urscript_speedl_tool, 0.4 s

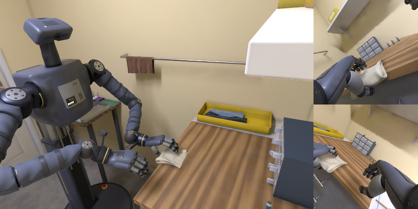R -110 550 550, 44 90 8, 89 -42 -16, 32, tips 15 24 124, 21 70 125, 4 70 126, -13 70 122, -28 72 109. L 15 630 716, 67 69 -26, -67 72 18, 67, tips 15 -6 124, 21 -88 126, 4 -87 125, -13 -88 122, -27 -89 109. Base. Camera 768, -4 44 90, 100 8 0

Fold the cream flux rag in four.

speedl(in_tool([0.000, 0.000, 0.000, 0.00, 0.00, 0.00]), a=5) # right
rq_move(171) # right
set_thumb([0.000, 0.000, 0.000]) # right
set_index([0.000, 0.000, 0.000]) # right
set_middle([0.000, 0.000, 0.000]) # right
set_ring([0.000, 0.000, 0.000]) # right
set_little([0.000, 0.000, 0.000]) # right
speedl(in_tool([0.000, -0.020, -0.033, 0.00, 0.00, 0.00]), a=5) # left
rq_move(80) # left
set_thumb([0.000, 0.000, 0.000]) # left
set_index([0.000, 0.000, 0.000]) # left
set_middle([0.000, 0.000, 0.000]) # left
set_ring([0.000, 0.000, 0.000]) # left
set_little([0.000, 0.000, 0.000]) # left
set_base([0.000, 0.000, 0.000])
